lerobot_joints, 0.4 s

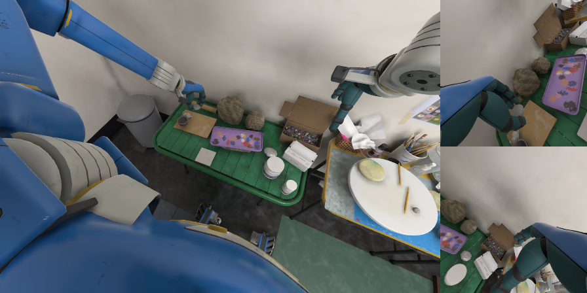R joints 72 61 -50 130 63 -96 78, 500 -110 362, 0 0 -100, 100 0 0, 96, tips 15 -12 123, 21 106 124, 4 106 125. L joints 111 79 -147 113 30 -13 88, 535 330 164, -1 0 -100, -97 26 1, 27, tips 15 -25 124, 21 -67 125, 4 -67 125. Torso joints 386. Base. Camera 117 30 662, 48 22 -85, 42 -91 0
{"right_j1.pos": 72.0, "right_j2.pos": 60.8, "right_j3.pos": -49.5, "right_j4.pos": 129.6, "right_j5.pos": 62.7, "right_j6.pos": -96.4, "right_j7.pos": 77.9, "right_grip.pos": 100, "right_thumb_x.pos": 15.0, "right_thumb_y.pos": -12.0, "right_thumb_z.pos": 123.1, "right_index_x.pos": 21.2, "right_index_y.pos": 105.6, "right_index_z.pos": 124.3, "right_middle_x.pos": 4.0, "right_middle_y.pos": 106.3, "right_middle_z.pos": 125.3, "left_j1.pos": 110.7, "left_j2.pos": 79.2, "left_j3.pos": -147.1, "left_j4.pos": 113.5, "left_j5.pos": 29.6, "left_j6.pos": -13.2, "left_j7.pos": 88.3, "left_grip.pos": 28, "left_thumb_x.pos": 15.1, "left_thumb_y.pos": -24.8, "left_thumb_z.pos": 124.3, "left_index_x.pos": 21.2, "left_index_y.pos": -67.0, "left_index_z.pos": 125.3, "left_middle_x.pos": 4.3, "left_middle_y.pos": -67.1, "left_middle_z.pos": 125.2, "t1.pos": 386.3, "forward.pos": 0.0, "left.pos": 0.0, "turn_left.pos": 0.0}

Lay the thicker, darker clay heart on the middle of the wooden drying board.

{"right_j1.pos": 72.1, "right_j2.pos": 60.7, "right_j3.pos": -49.5, "right_j4.pos": 129.8, "right_j5.pos": 62.7, "right_j6.pos": -96.6, "right_j7.pos": 78.1, "right_grip.pos": 100, "right_thumb_x.pos": 15.0, "right_thumb_y.pos": -12.0, "right_thumb_z.pos": 123.1, "right_index_x.pos": 21.2, "right_index_y.pos": 105.6, "right_index_z.pos": 124.3, "right_middle_x.pos": 4.0, "right_middle_y.pos": 106.3, "right_middle_z.pos": 125.3, "left_j1.pos": 110.8, "left_j2.pos": 79.4, "left_j3.pos": -147.2, "left_j4.pos": 113.7, "left_j5.pos": 29.5, "left_j6.pos": -13.3, "left_j7.pos": 88.2, "left_grip.pos": 25, "left_thumb_x.pos": 15.3, "left_thumb_y.pos": -27.8, "left_thumb_z.pos": 124.7, "left_index_x.pos": 21.2, "left_index_y.pos": -65.2, "left_index_z.pos": 125.0, "left_middle_x.pos": 4.3, "left_middle_y.pos": -66.2, "left_middle_z.pos": 124.7, "t1.pos": 386.4, "forward.pos": 5.2, "left.pos": 49.9, "turn_left.pos": 0.1}
